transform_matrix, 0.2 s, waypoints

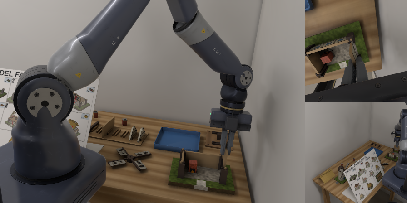R 361 -386 925, -10 -1 -100, 16 -99 0, 5. Base. Camera -396 -392 1305, 90 29 -32, 32 -94 6
matrix: 0.983 0.158 -0.096 0.361 0.157 -0.987 -0.015 -0.386 -0.098 0.000 -0.995 0.925; gripper: 0.005
base: 0.000 0.000 0.000

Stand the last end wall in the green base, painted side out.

matrix: 0.981 0.167 -0.096 0.360 0.166 -0.986 -0.016 -0.387 -0.097 0.000 -0.995 0.921; gripper: 0.000
base: 0.001 0.001 0.001
